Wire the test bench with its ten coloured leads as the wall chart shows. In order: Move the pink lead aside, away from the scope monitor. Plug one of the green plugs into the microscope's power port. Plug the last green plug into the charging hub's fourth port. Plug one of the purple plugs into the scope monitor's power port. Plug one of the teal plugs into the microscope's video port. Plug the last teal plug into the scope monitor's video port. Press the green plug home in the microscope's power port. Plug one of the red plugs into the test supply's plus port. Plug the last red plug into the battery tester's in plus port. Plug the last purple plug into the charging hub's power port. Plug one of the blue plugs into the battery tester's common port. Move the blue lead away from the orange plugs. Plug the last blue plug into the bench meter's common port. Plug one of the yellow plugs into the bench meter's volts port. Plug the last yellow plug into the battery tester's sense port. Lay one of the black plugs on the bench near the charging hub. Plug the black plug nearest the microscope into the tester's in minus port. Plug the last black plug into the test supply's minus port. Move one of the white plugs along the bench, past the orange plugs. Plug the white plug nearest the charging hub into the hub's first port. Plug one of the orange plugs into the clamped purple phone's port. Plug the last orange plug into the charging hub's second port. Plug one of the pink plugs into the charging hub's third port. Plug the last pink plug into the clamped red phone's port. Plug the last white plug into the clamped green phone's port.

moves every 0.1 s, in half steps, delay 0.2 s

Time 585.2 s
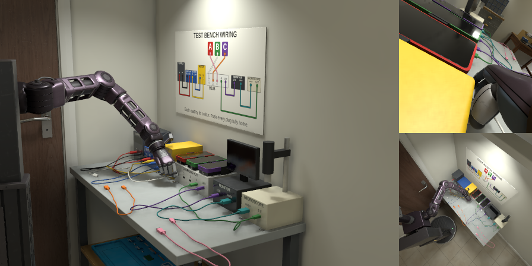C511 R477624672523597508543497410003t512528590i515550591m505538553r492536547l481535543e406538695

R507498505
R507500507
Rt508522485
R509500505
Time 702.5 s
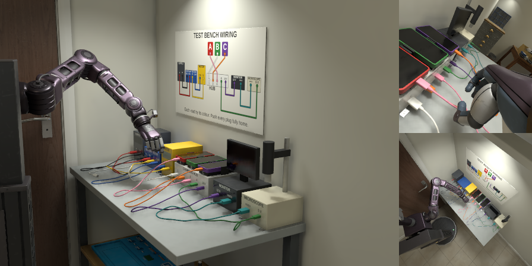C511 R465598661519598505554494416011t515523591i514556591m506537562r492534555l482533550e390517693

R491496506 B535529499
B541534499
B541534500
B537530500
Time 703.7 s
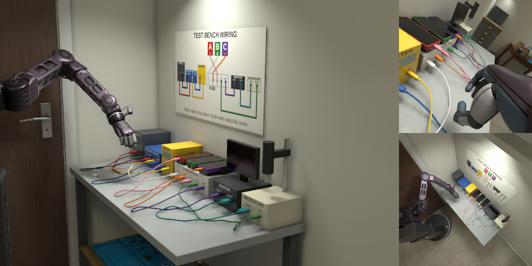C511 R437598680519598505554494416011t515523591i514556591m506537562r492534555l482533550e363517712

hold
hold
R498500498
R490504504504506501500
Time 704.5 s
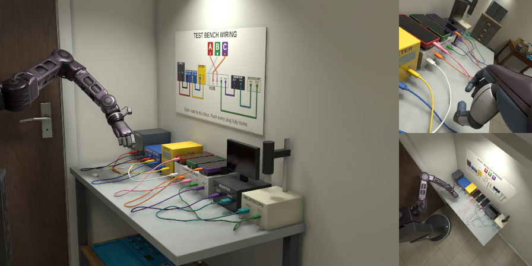C511 R435599682518598507550497413011t515523591i514556591m506537562r492534555l482533550e362517712

R428528541523568514500e507486493
R418522542517576517500e507486493
R412512541509580517500e507482491
R409502540499578518500e509484490
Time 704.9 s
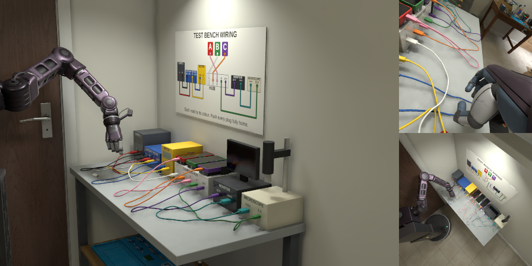C511 R424605689516597517511515402011t515523591i514556591m506537562r492534555l482533550e362515711

R413494535491572518500e509488492
R421486527486564514500e509488492
R431480522484554513500e507488493
R444480516484542511500e507492495
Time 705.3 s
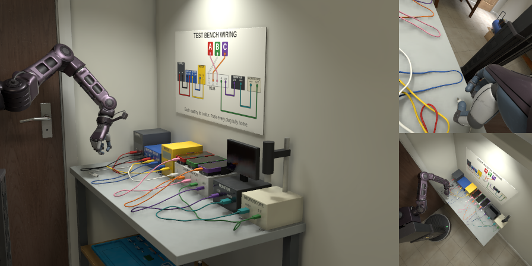C511 R406607697513599509457514411011t515523591i514556591m506537562r492534555l482533550e363512710

R463484510487526506500e508498497
R481490505492514503500
hold
hold
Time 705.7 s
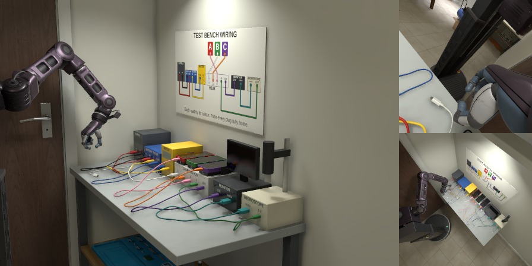C511 R394603700507600495431501427011t515523591i514556591m506537562r492534555l482533550e363510709

hold
R495536497500500502500t500499500
R493572493
R493590493
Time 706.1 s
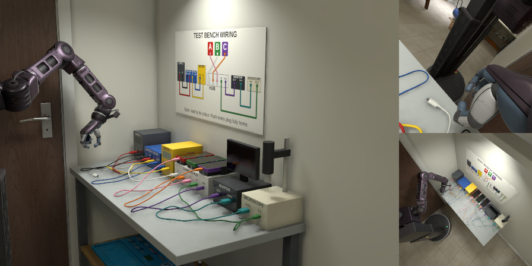C511 R393603700506600494430500429011t515523591i514556591m506537562r492534555l482533550e363510709

R493580495
R493552497502500500500
hold
hold
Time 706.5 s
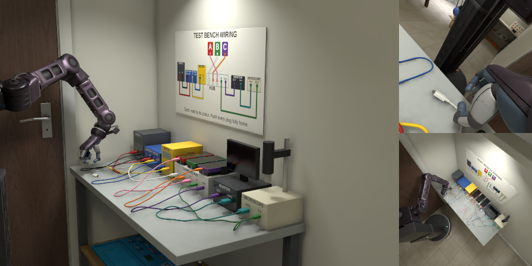C511 R392619700505600493429499429012t515522591i514556591m506537562r492534555l482533550e367522712

hold
R510518484500498500500
R522536474500496498500
R522542474
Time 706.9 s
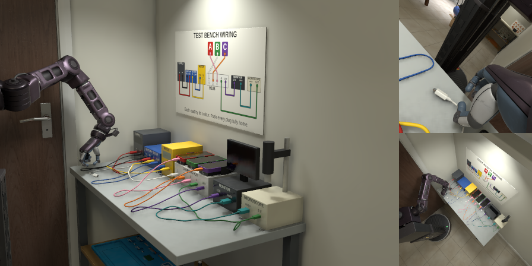C511 R392621699506600494430500429012t515522591i514556591m506537562r492534555l482533550e367523712

R512536486502498500500e505540505
R503530493e491540510
R498522498
R498512498
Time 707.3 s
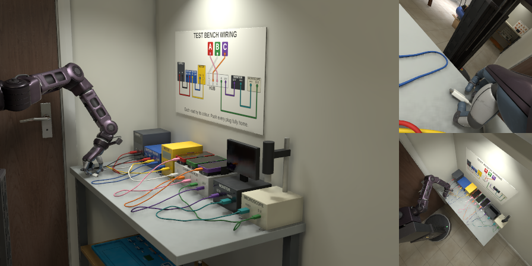C511 R396630695506600494431500428012t515522591i514556591m506537562r492534555l482533550e371531713

hold
Rt500504501i500496501
hold
hold
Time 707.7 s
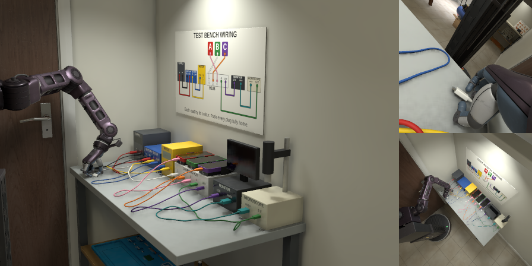C511 R396631695506600495431500428011t515522590i514556591m506537562r492534555l482533550e369534714

Rt500503501i500496501
Ri500496501
Rt500497501i501496501
Ri500498501
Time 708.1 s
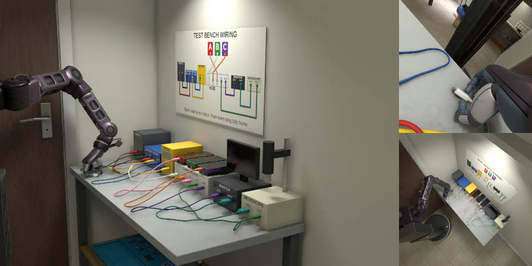C511 R396631695506600495431500428005t515526590i515551591m506537562r492534555l482533550e370534714

Rt501506497i501494497m500500499r500500499l500500499
Rt501515493i502489493m500500497r500500497l500500498
Rt502520489i503484489
Rt502517491i503485491m500500497l501500498
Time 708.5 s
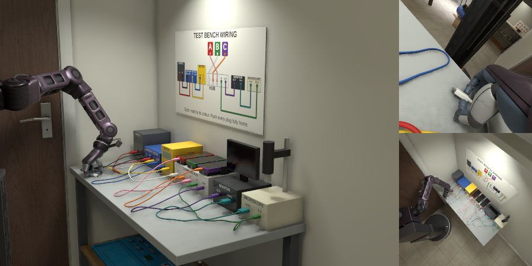C511 R396632695506600494431500428003t515527589i516548590m506537562r492534555l482533549e370534714

Rt502513494i502488494m500500497r500500498l501500498
Rt502514493r500500498
Rt503515492i503486492m500500497r500500498l500500498
R498502500t503516490i503485490r500500498l500500498
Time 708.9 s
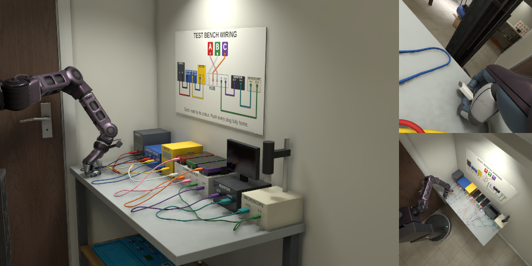C511 R396632695506600494431500428000t515534588i517542588m506537557r492534552l483533547e370534714

Rt503517489m500500498r500500498
Ri503485489m500500498r500500498l500501498
Rr500501498
Rt503518489i503484489m500501498
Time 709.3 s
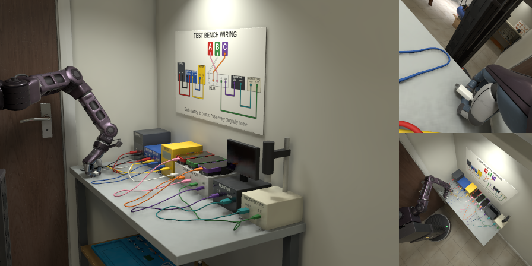C511 R396632695506600494431500428000t515534589i517542589m506537555r492534550l482533545e370534714

Rl500501499
Rt503518488i503484488r499501499
Ri504483487
Rl500501500
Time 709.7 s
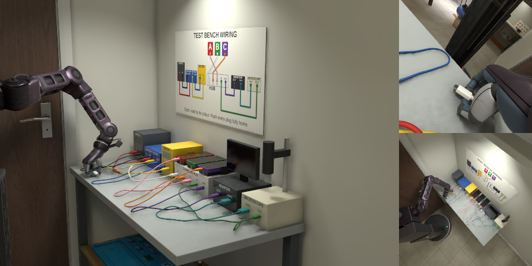C511 R396632695506600494431500428000t515534589i517542590m506538552r492535548l482534543e370534714

Rt503516490i503486490m500499501r500500501l500500501
R498502500t501507496i501496496m500499504r500500503l501498502e492508503
Rt500496500i499507500m500498507r500499506l501499504e490508504
Rt500492501i498511501m500500506r500499504l500499506
Ri498509502m499500505
